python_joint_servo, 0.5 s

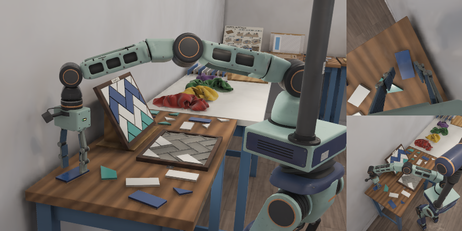R joints -44 73 21 37 -21 72 -46, 466 541 43, -1 0 -100, 97 24 -1, 63. Torso joints 399. Base. Camera -536 1175 554, 65 -70 -29, -72 -69 4
arm.servo_j([-0.776, 1.277, 0.373, 0.642, -0.366, 1.265, -0.811])
arm.gripper.move(0.063)
torso.move(0.399)
base.move(0.000, 0.000, 0.000)

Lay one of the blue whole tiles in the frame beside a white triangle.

arm.servo_j([-0.779, 1.316, 0.371, 0.604, -0.367, 1.255, -0.822])
arm.gripper.move(0.043)
